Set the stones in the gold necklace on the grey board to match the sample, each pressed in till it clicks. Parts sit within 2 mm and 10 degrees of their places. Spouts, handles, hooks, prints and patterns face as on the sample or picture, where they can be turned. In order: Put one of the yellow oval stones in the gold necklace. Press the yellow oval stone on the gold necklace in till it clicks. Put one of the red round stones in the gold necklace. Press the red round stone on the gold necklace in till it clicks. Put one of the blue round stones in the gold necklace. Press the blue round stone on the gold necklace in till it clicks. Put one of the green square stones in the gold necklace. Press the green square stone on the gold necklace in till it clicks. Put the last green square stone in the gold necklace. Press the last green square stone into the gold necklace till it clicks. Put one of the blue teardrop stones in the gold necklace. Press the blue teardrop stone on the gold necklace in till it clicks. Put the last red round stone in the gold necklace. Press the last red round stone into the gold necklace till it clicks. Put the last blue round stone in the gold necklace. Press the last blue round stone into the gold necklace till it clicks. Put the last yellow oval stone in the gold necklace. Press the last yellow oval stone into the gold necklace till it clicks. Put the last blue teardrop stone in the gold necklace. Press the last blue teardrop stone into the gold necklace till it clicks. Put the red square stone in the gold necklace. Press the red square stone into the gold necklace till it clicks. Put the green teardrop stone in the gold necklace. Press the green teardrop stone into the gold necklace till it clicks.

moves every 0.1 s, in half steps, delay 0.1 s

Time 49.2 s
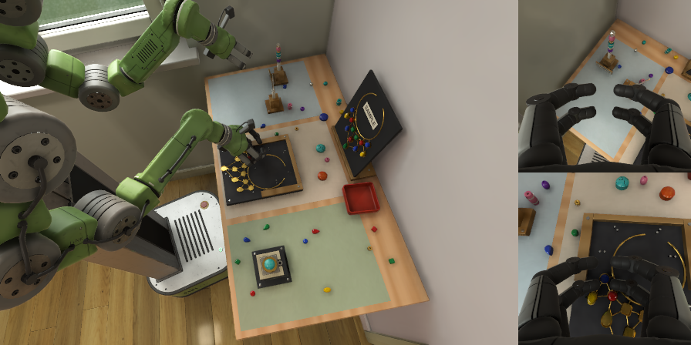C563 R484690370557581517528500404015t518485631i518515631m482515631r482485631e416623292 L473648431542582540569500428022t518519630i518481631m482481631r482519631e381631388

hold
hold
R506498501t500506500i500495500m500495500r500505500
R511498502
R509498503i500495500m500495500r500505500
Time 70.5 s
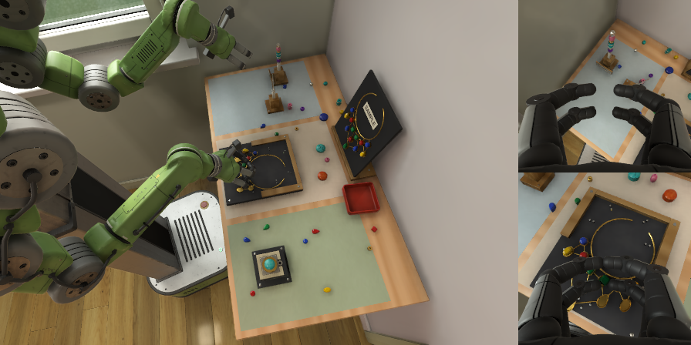C563 R475688353547580536562499421000t518492630i518506630m482513631r482487631e397633271 L473648431542582540569500428022t518519630i518481631m482481631r482519631e381632388

hold
hold
hold
hold
R502500499
hold
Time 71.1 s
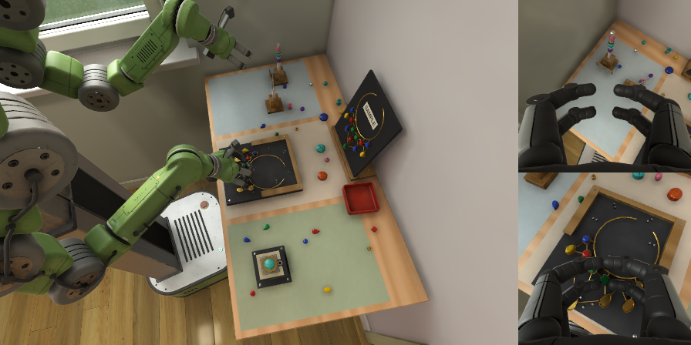C563 R474688353547580537562500422000t518492630i518506630m482513631r482487631e397633270 L473648431542582540569500428022t518519630i518481631m482481631r482519631e380631388

hold
hold
R496506501e500486500 Le496486498
R494514499500498500500e500486500
R494516499e500494500
R497514499e500504500
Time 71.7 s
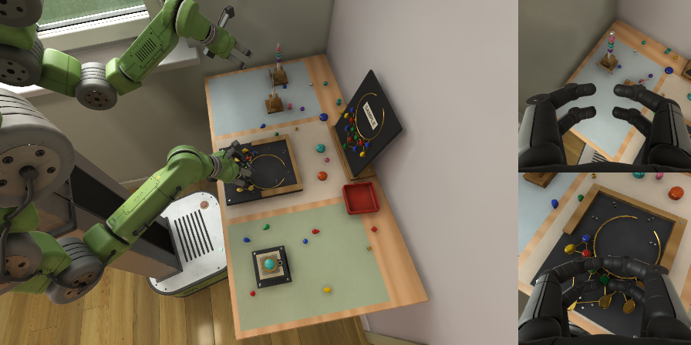C563 R474690353546580537563500422000t518492630i518506630m482513631r482487631e397631271 L473648431542582540569500428022t518519630i518481631m482481631r482519631e380629388

R500506500t500499500i500501500m500498499r500502499e501502502
R500504500t500495500i500507500m500501499r500499499e501502502
Rt500492501i500510501m500503500r500497500
Rt500493500
Rt500496500
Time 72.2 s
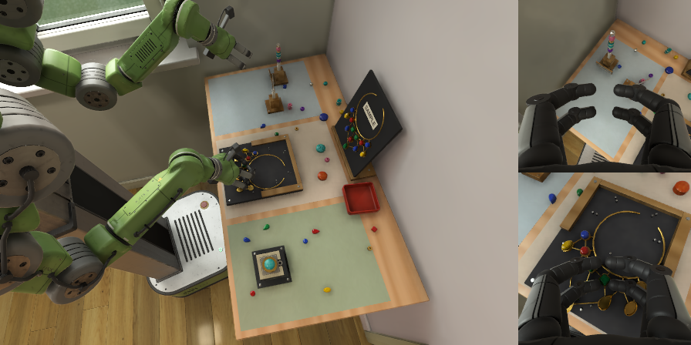C563 R474692353546580537563500422007t518488631i518511630m482514630r482486630e397632271 L473648431542582540569500428022t518519630i518481631m482481631r482519631e380630388

Ri500502500
R499492498m500501500
R499486498
R500486500
R498490501
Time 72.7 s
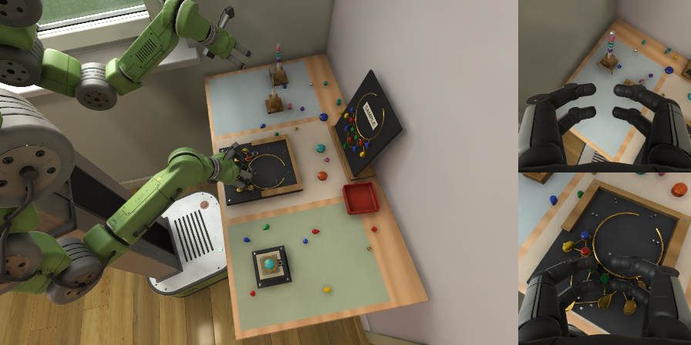C563 R474691353546580538563500422016t518484631i518516631m482516631r482484630e397631270 L473648431542582540569500428022t518519630i518481631m482481631r482519631e380630388

hold
R499498498
hold
hold
R503498505t500503500i500497500m500497500r500503500
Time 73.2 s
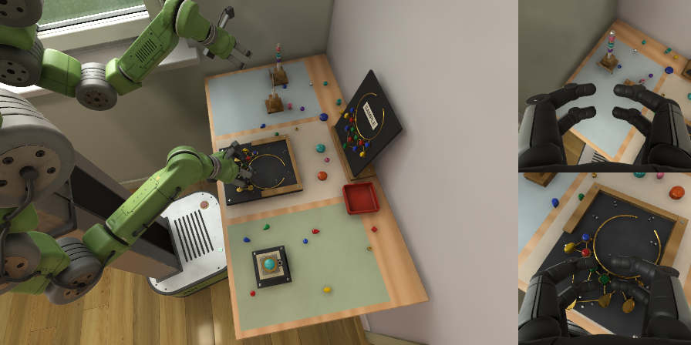C563 R474689353546580538563500422016t518484631i518516631m482516631r482484630e396631270 L473648431542582540569500428022t518519630i518481631m482481631r482519631e380630388

R508498509t500505500i500495500m500495500r500505500
R507500507t500505500i500495500m500495500
Rt500504500i500495500m500495500r500505500
R500504500t500503500i500495500m500495500r500505500
R499508498t500503500i500495500m500495500r500505500
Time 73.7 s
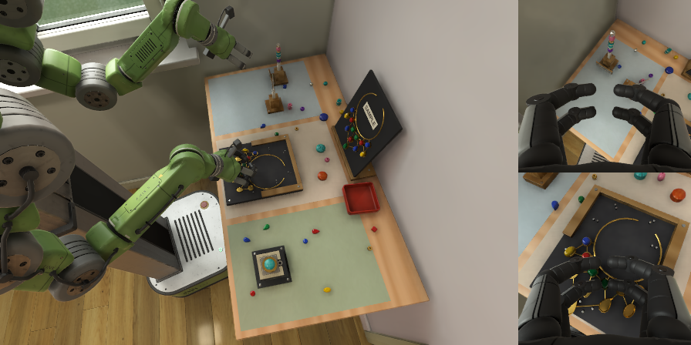C563 R475689354546580537563500422006t518489631i518511631m482511631r482489631e397632272 L473648431542582540569500428022t518519630i518481631m482481631r482519631e380630388

R497512499t500504500i500495500m500495500r500505500
R497516499t500504500m500496500r500504500
R496520498t500504500
R495524496t500502498i500495497m500496498r500503499
R494524494m500496499
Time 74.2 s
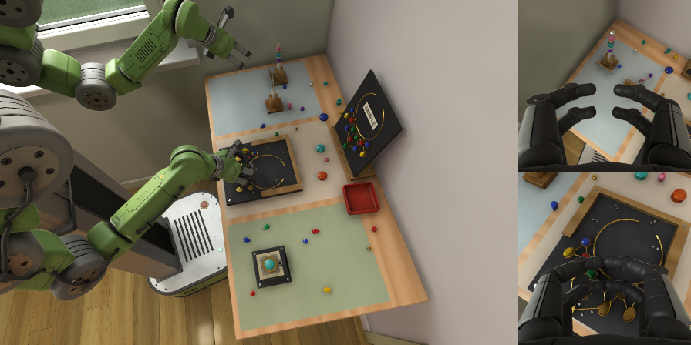C563 R476690355547580538563500422000t518493631i518506632m482508630r482495629e398632272 L473648431542582540569500428022t518519630i518481631m482481631r482519631e380630388

R494524494i500494497m500495499
Rt500502499
Rr500502501
hold
Rt500502499i500497498
Rm500496500
R493524493
R493528493t500501499
R493532493
R493534493r500501501
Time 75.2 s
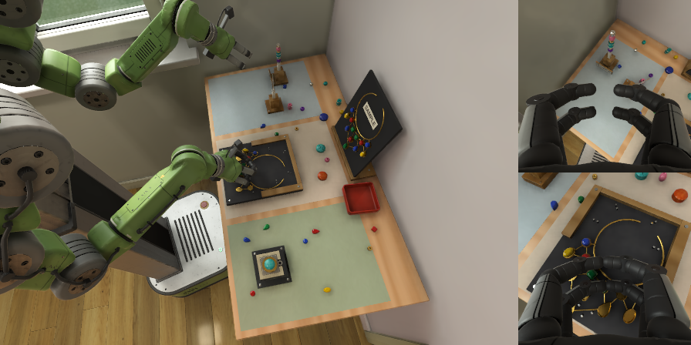C563 R476691355547580538563500423000t518492631i518505631m482508629r482496628e398633273 L473648431542582540569500428022t518519630i518481631m482481631r482519631e380630388

Rr500501502
hold
hold
R492538491
R492542491
R492542491
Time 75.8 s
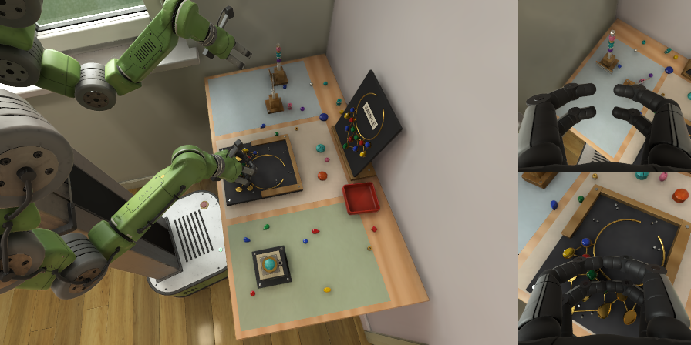C563 R476691355547580538563500423000t518492631i518505631m482508627r482496626e398633273 L473648431542582540569500428022t518519630i518481631m482481631r482519631e380630388

R491542489m500496502r500500503
R491542489
Ri500498498
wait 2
R491524489t500501499 L507484503500496500500
R491506489 L514466507500492500500
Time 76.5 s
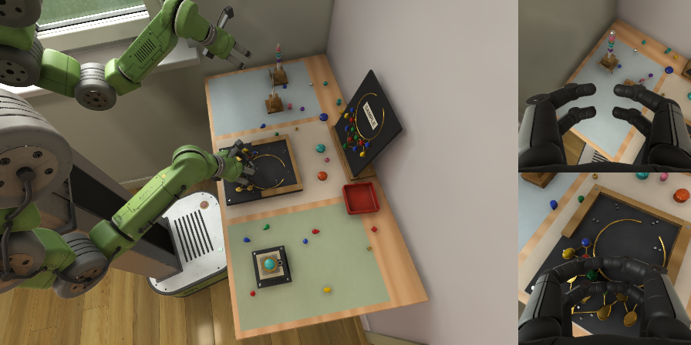C563 R476691355547580538563500423000t518492630i518505631m482509626r482496625e398633273 L473648431542582540569500428022t518519630i518481631m482481631r482519631e380630388

R491490494t500498500i500501499m500500503r500496504 L529448514500482500500
R495478503500500500500t500493501i500509500m500506502r500490503 L537442519498474501500
R508470530498500501500t500490501i500513501m500510501r500487502 L537450519500472500500
R519474557498500504500t500492500i500512501 L530468516500476500500
R526484581494502506500i500507500r500494500 L521490513500484500500
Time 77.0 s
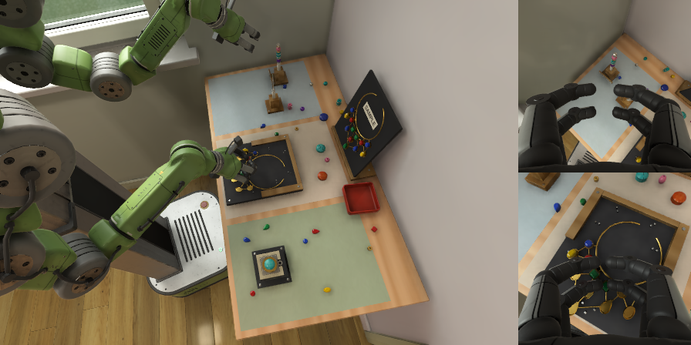C563 R476687357545581537563500423010t518486631i518512630m482513630r482487630e400633274 L480637435534582546580500441022t518519630i518481631m482481631r482519631e394624391

R530490595494502509500i500502500r500498500 L514504510500490500500
R532494601494500509500 L506508506
R530498598494500509500
R529502596494500509500t500501500i500499500m500499500r500501500
R529506594494500509500
